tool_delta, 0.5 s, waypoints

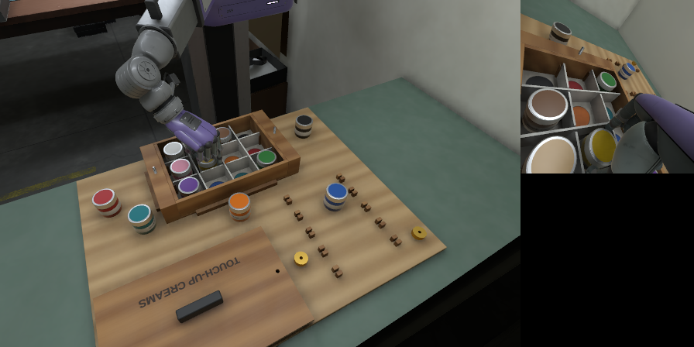R -129 516 505, 0 100 0, 95 0 -32, 29, tips 15 13 122, 15 80 123, 7 33 77, -8 29 68, -18 31 60. Base. Camera 1384, 0 75 66, 100 0 0

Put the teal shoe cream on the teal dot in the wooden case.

R487496464500500500504t500499500i500503500m500503508r499502508l500501509 B500500500
